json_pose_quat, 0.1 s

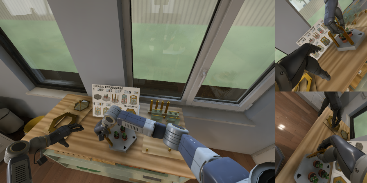R 437 169 174, -5 -13 -99, 29 95 -14, 5, tips 15 35 124, 24 56 125, 5 54 125, -10 43 56, -22 42 51. L 446 354 174, 26 -22 -94, -72 60 -34, 96, tips 15 12 123, 21 -106 124, 4 -106 125, -13 -107 122, -28 -104 102. Base. Camera 118 -6 801, 75 -7 -65, -9 -100 0
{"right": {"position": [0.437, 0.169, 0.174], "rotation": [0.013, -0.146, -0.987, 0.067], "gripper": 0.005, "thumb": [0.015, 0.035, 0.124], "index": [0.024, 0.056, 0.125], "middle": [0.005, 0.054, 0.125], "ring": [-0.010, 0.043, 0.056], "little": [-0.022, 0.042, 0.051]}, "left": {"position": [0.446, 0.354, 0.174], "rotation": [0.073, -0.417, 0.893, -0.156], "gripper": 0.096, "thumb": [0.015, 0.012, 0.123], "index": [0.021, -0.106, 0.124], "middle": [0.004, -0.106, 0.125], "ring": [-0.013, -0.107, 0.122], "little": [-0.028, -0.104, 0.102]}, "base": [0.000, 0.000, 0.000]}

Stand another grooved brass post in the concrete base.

{"right": {"position": [0.436, 0.168, 0.174], "rotation": [0.010, -0.146, -0.988, 0.052], "gripper": 0.000, "thumb": [0.014, 0.044, 0.121], "index": [0.023, 0.050, 0.123], "middle": [0.006, 0.051, 0.123], "little": [-0.021, 0.041, 0.052]}, "left": {"rotation": [0.074, -0.416, 0.893, -0.156]}}
